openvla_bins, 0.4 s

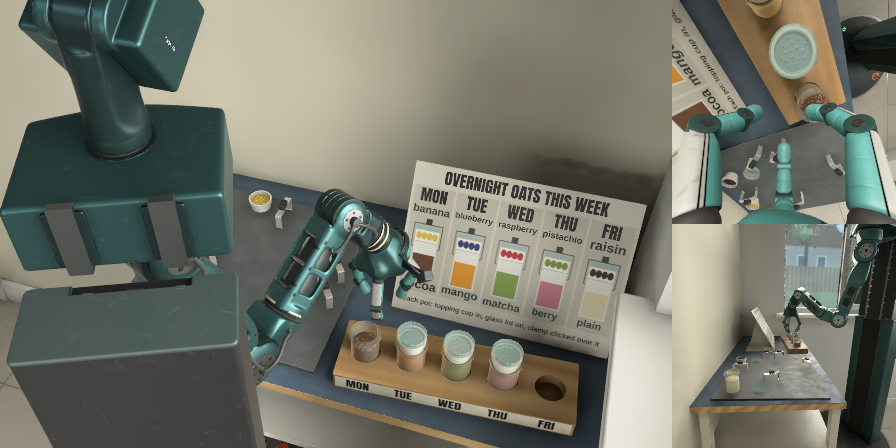R 82 132 1392, 3 72 70, -95 24 -21, 57, tips 0 -37 152, 32 19 152, -32 18 152. Base. Camera 2012, -2 -72 -70

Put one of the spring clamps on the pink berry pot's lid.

90 106 166 128 88 90 51 128 137 126 118 122 125 138 122 125 128 128 128
